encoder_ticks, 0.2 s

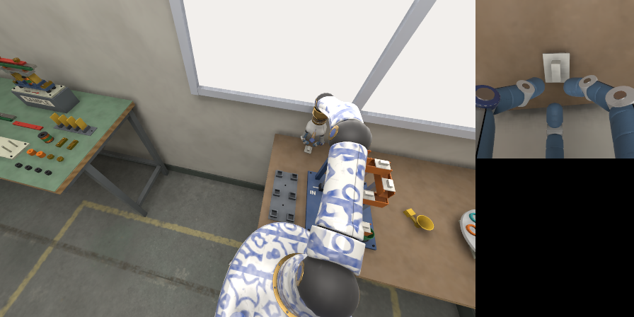R joints 8 71 13 49 -21 60 -41, 699 -49 68, 4 -10 -99, 67 74 -5, 24, tips 0 -21 146, 17 10 145, -17 10 145. Torso joints 582. Base. Camera 10 168 815, 55 13 -82, 24 -97 0
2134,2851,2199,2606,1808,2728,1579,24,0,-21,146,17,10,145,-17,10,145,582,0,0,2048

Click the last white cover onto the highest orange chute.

2134,2854,2197,2607,1807,2720,1580,20,0,-20,145,16,9,146,-16,9,146,582,0,0,2048
